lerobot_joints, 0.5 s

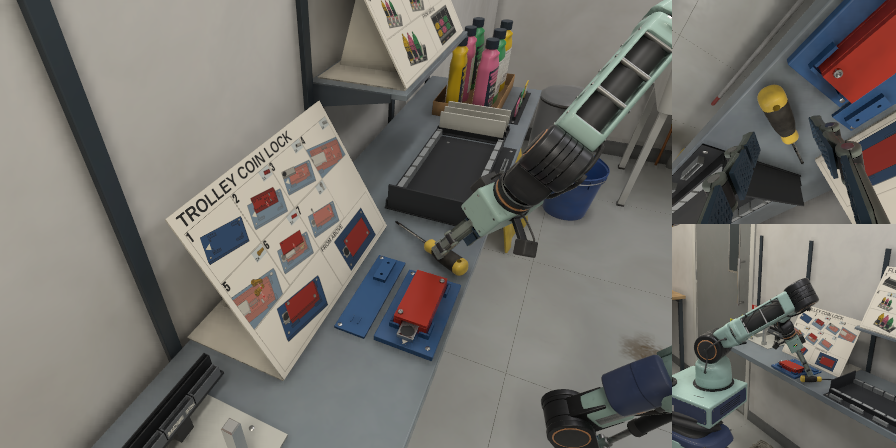R joints 77 54 80 131 81 -68 -68, 458 -194 67, 31 -40 -86, 80 60 0, 60. Torso joints 307. Camera 585 472 615, 11 -78 -61, -99 -12 -3
{"j1.pos": 77.0, "j2.pos": 53.6, "j3.pos": 80.2, "j4.pos": 131.4, "j5.pos": 81.4, "j6.pos": -68.1, "j7.pos": -67.6, "grip.pos": 44, "t1.pos": 306.6}

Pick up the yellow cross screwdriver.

{"j1.pos": 77.4, "j2.pos": 54.5, "j3.pos": 79.5, "j4.pos": 131.1, "j5.pos": 80.4, "j6.pos": -67.4, "j7.pos": -69.3, "grip.pos": 44, "t1.pos": 305.9}
